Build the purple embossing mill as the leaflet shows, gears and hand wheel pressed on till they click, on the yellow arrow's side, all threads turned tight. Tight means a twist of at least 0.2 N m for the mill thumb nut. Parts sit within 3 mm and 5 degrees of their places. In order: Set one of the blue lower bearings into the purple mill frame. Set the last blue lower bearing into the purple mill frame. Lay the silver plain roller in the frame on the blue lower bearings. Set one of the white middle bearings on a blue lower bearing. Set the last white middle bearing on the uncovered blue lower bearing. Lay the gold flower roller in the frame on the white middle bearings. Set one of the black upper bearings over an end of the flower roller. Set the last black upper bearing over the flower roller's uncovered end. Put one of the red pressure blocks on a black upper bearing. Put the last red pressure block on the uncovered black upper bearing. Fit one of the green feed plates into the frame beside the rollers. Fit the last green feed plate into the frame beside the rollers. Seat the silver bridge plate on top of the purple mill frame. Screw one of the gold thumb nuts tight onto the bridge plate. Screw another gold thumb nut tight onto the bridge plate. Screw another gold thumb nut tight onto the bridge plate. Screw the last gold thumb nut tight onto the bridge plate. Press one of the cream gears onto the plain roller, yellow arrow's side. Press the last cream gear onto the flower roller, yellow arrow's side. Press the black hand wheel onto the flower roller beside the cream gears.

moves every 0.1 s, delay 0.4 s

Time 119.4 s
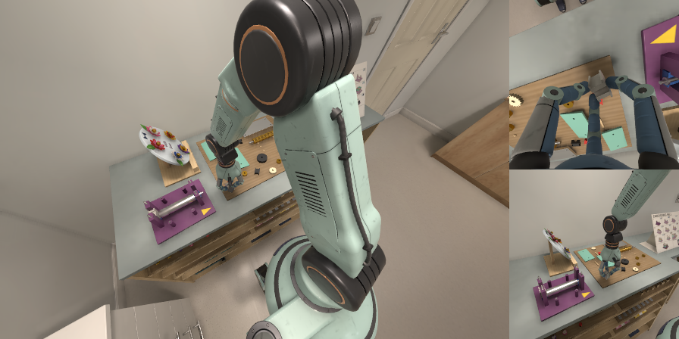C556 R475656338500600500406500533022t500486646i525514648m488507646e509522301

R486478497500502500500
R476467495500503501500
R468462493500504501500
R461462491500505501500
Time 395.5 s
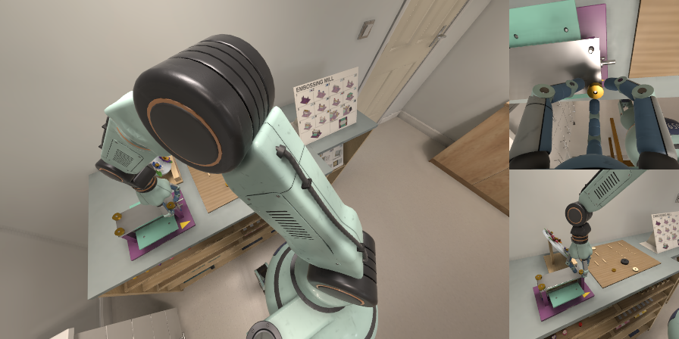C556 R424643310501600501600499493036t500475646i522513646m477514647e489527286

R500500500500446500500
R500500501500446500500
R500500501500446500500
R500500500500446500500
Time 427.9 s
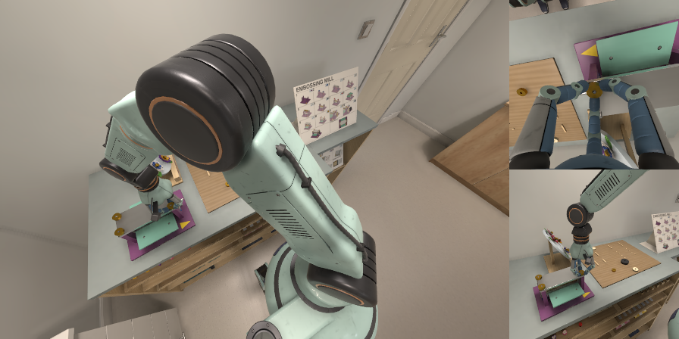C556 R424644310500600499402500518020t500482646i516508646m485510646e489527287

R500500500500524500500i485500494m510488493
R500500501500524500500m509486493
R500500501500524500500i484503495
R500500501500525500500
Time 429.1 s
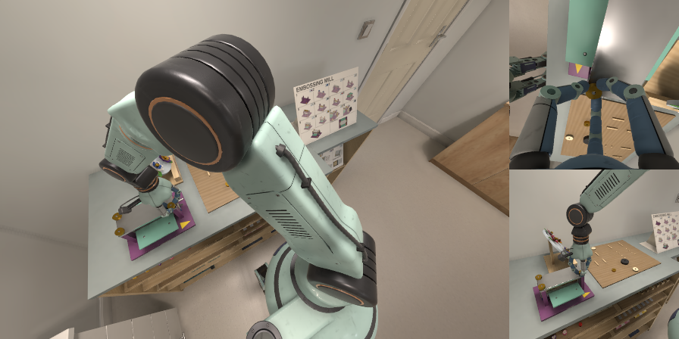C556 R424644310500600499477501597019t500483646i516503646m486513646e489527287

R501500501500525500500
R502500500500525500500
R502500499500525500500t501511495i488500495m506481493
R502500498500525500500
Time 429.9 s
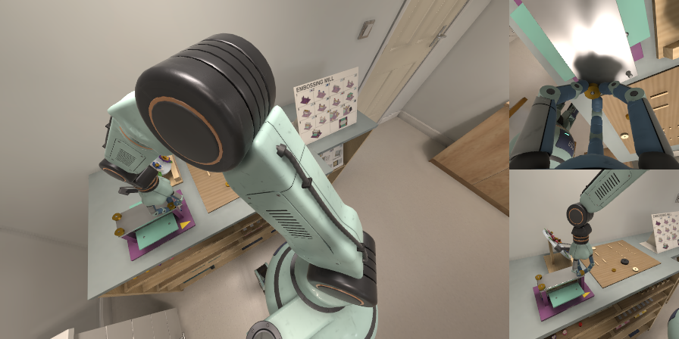C556 R424644310500600500549500587019t500482646i510513645m485511646e489527286

R499500500500525500500
R499501501500519500500i487492493m510497496
R499501501500509500500
hold
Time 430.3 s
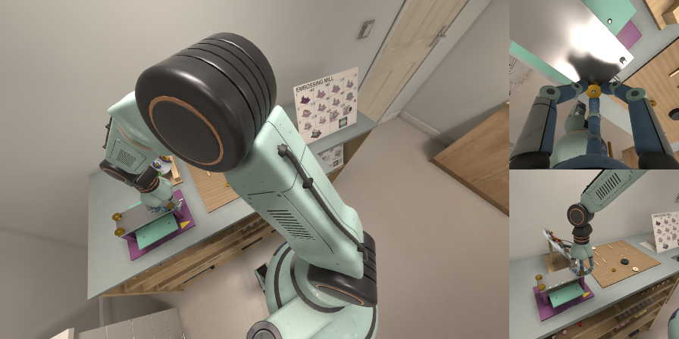C556 R424644310500600500577500563020t500482646i513511646m484508645e489527286

Ri486492493m510497496
hold
R500501501500506500500
R500501501500516500500i486491493m511498496
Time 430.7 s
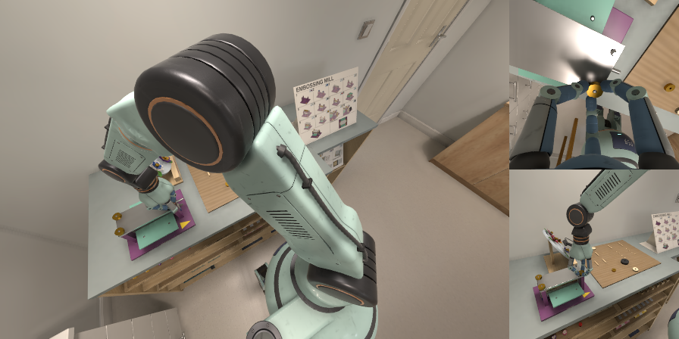C556 R424644310500600501591500541019t500483646i516510647m484504645e489527286

R499501502500516500500
R500501502499508500500
hold
R500501501500501500500m512495494
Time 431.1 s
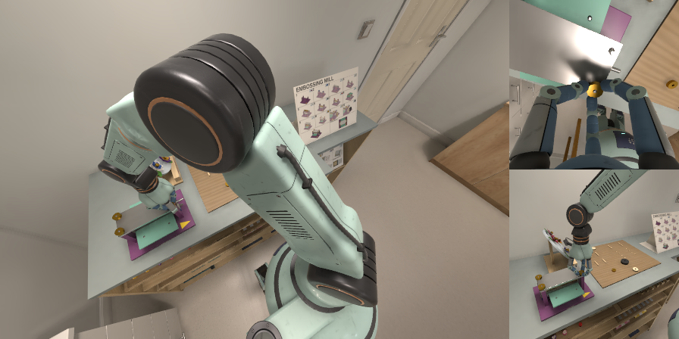C556 R424644310500600501594499534020t500483646i517509647m484505645e489527286

hold
hold
Rt500505498i492497497m507498498
Rt500499500i499500500m500500501
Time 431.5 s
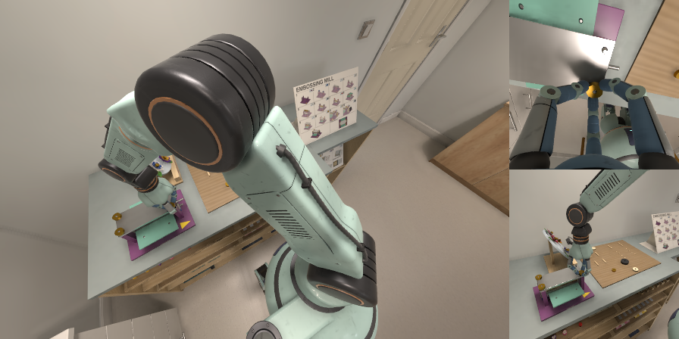C556 R424644310500600500597500522020t500483646i516508647m484507646e489527287

Rt500498500i502501500m498501500
Rt500496500i504502500m497502500
Rt500493500i506504500m495504499
Ri507505500m495504500
Ri506505500m497503500
Ri502503500
R500500500500489500500i499500500
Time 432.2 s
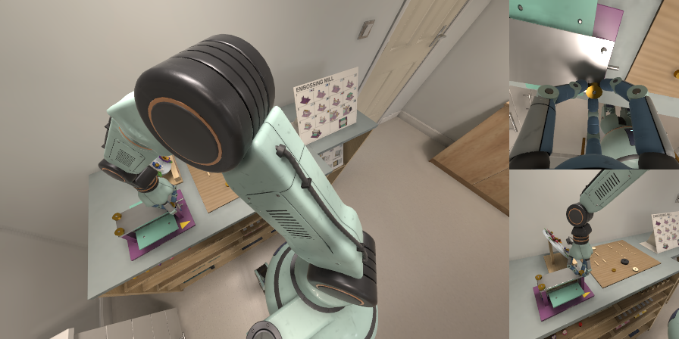C556 R424644310500600500598500522026t500479646i518509646m481509646e489527287

R500500500500470500500
R500500500500457500500t500499501
R500500500500453500500
R499500499500453500500
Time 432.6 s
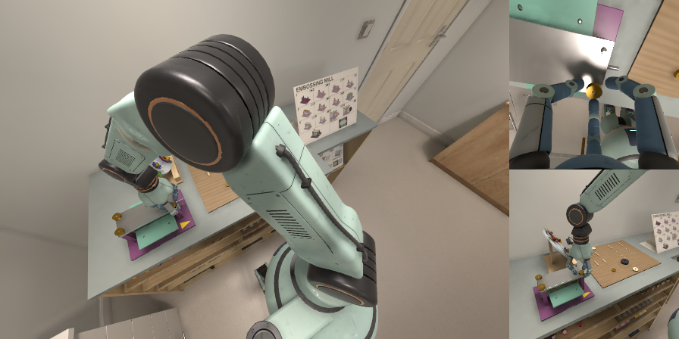C556 R424644310500600500597500524037t500475646i524514647m477512646e489527287

R498500499500453500500i502493500
R497500499500452501500i505489500
R498501499500453501500
R500500500500454500500i501498500
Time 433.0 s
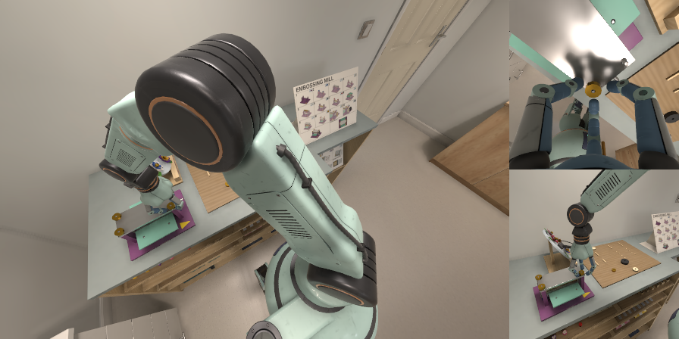C556 R424644310500600500564500577038t500474647i519520646m477512646e488527286

R501500501500453499500t500501499
R500500500500452500500i500501500
R499500500500453500500i500502500
R500500500500464500500
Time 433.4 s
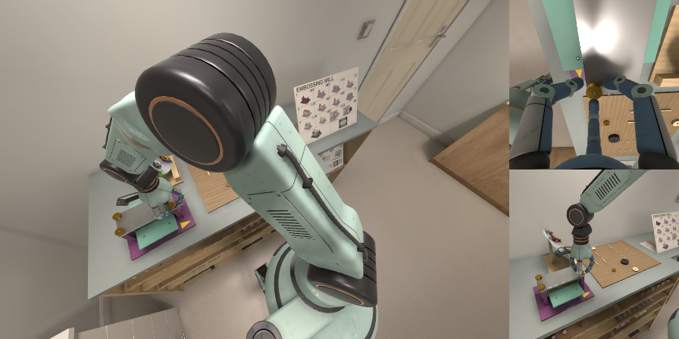C556 R424644310499600500506500600036t500473647i522512646m477512646e489527287

R500501500500483500500
R500500500500496500500
R500500500
hold
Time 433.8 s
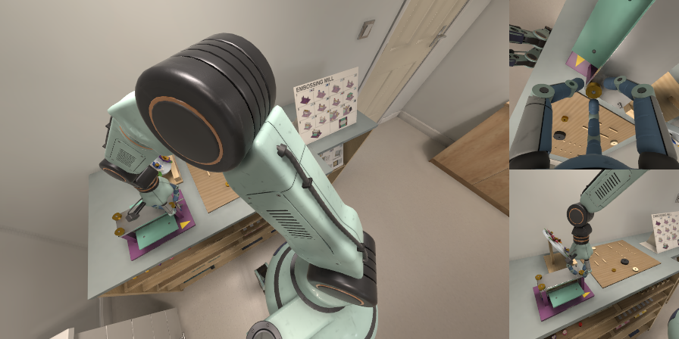C556 R424644310500600500434500575036t500474646i523512646m477512646e489527287

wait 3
Rt500504500i496498500m504498500
hold
Rt500504500m504498500
R501501500500500499500t500504500i496498500m504498500
Rt500504500i496498500m500501500
R500501500500501500500t500504501m499501500
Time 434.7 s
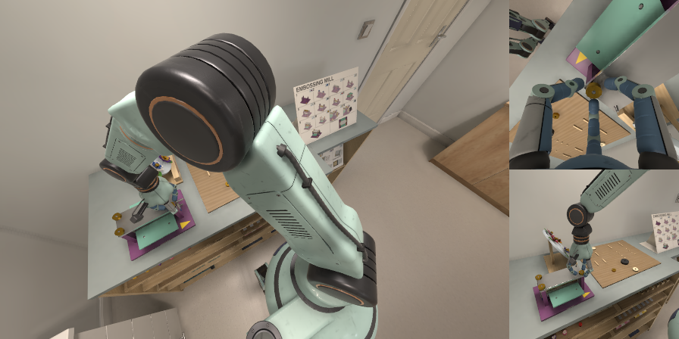C556 R424644310500600500428500569035t500475646i522513646m478512646e489527287

R500501500500510500500t500504501i499499501
R501501501500520500500t500502499i497498499m505497498
R500501501500524500500t500506496i492496496m511494496
R500502501500525499500t500509494i486494493m515492493
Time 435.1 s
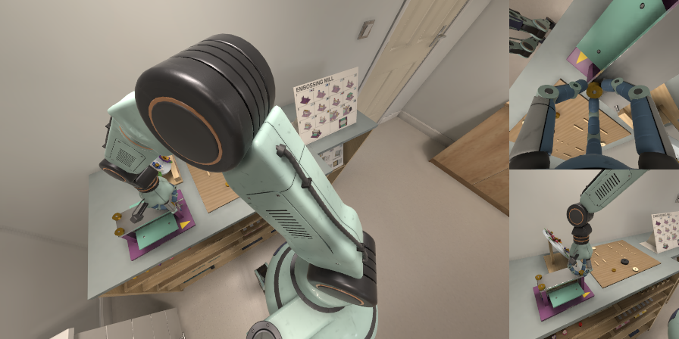C556 R424644310500600500428500569025t500481646i518511646m481510647e489527287

R500501500500524499500t500510495
R500501500500525500500i486497494m509493495
R499501500500525500500
R500500501500524500500i485500494m507490495
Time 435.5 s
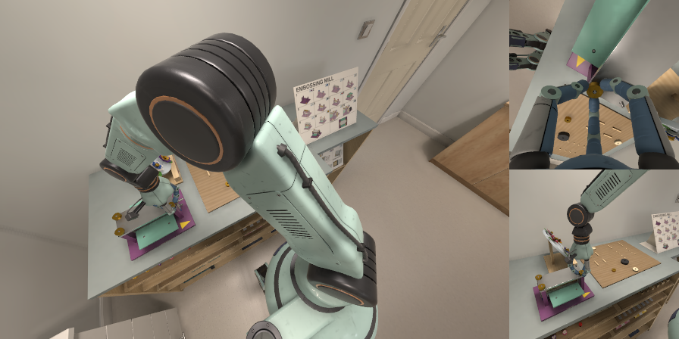C556 R424644310500600500447500585021t500482647i517508646m484509646e489527287

R500500501500524500500
R501500501500524500500i485503495m507487495
R501500501500525500500
R501500501500525500500i484506496m505484495
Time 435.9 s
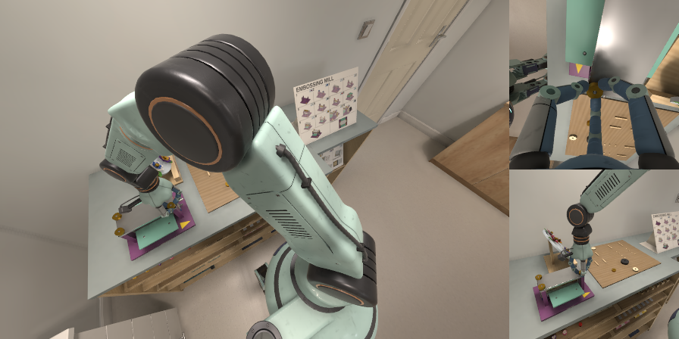C556 R424644310500600500481500598019t500483646i517505645m486511645e488528287

R500500501500525500500i483508495m505483494
R499500502500525500500
R500501503500525500500t501507497i480508494m509491494
R501500503501525500500t501507497
